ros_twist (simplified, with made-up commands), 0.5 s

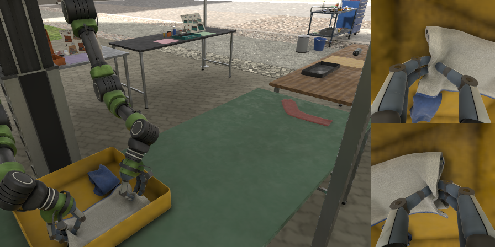R 666 -187 45, 1 7 -100, -16 -98 -7, 1, tips 0 -9 142, 12 8 144, -12 10 144. L 663 42 45, 1 -7 -100, 19 -98 7, 8, tips 0 13 142, 12 -12 144, -12 -13 145. Base. Camera 1318 -300 705, -65 60 -47, 69 73 -3

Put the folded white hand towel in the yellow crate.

right_twist: {linear: {x: 0.000, y: -0.002, z: -0.011}, angular: {x: 0.00, y: 0.00, z: 0.00}}
right_gripper: {position: 0.000}
right_thumb: {thumb_x: 0.000, thumb_y: 0.000, thumb_z: 0.000}
right_index: {index_x: 0.000, index_y: 0.000, index_z: 0.000}
right_middle: {middle_x: 0.000, middle_y: 0.000, middle_z: 0.000}
left_twist: {linear: {x: 0.000, y: 0.002, z: -0.010}, angular: {x: 0.00, y: 0.00, z: 0.00}}
left_gripper: {position: 0.000}
left_thumb: {thumb_x: 0.000, thumb_y: 0.000, thumb_z: 0.000}
left_index: {index_x: 0.000, index_y: 0.000, index_z: 0.000}
left_middle: {middle_x: 0.000, middle_y: 0.000, middle_z: 0.000}
cmd_vel: {linear: {x: 0.000, y: 0.000}, angular: {z: 0.000}}
